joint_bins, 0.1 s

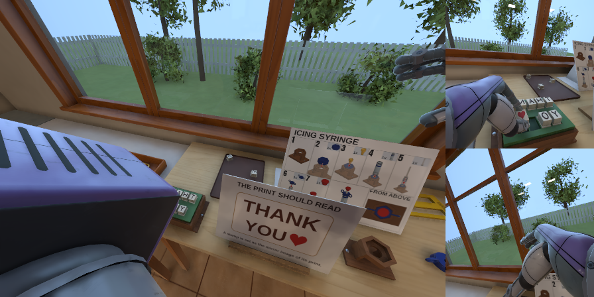R joints 72 39 -21 118 -92 64 -127, 428 -34 492, -11 85 -52, 89 32 33, 96, tips 15 -12 123, 21 106 124, 4 106 125, -13 107 122. L joints -36 11 58 118 99 -63 -20, 181 397 91, 35 -57 -74, -92 -37 -15, 9, tips 15 -29 124, 15 -61 125, 7 -44 63, -10 -42 56. Torso joints 515. Base. Camera 99 51 560, 60 46 -65, 61 -79 0

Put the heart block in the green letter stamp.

128 128 128 128 128 128 128 255 128 128 128 128 128 128 128 128 128 128 128 128 128 128 127 127 128 128 127 0 128 128 128 128 128 128 128 128 128 128 128 128 128 128 128 128
